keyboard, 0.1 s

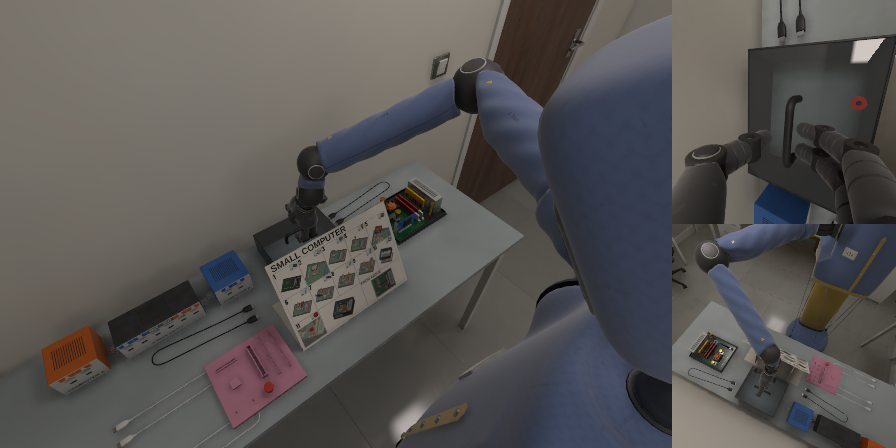R -153 922 827, -24 91 34, 53 42 -74, 30, tips 0 -27 177, 15 25 178, -15 25 178. Base. Camera 1065, -2 74 67, 100 3 0

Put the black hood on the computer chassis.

> f3
